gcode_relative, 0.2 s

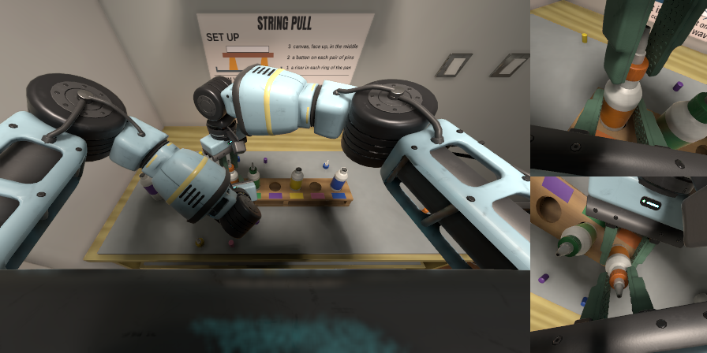R 489 105 1017, -2 1 -100, -74 67 2, 23. L 487 106 953, 86 25 -45, 27 -96 -1, 37. Base. Head 0 50. Camera 127 0 1407, 64 0 -77, 0 -100 0

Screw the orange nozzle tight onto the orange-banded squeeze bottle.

T1 G91 G1 X-0.2 Y0.0 Z2.5 A0.0 B0.0 C0.0 S18.6
T2 G91 G1 X0.0 Y0.0 Z0.0 A0.0 B0.0 C0.0 S32.4
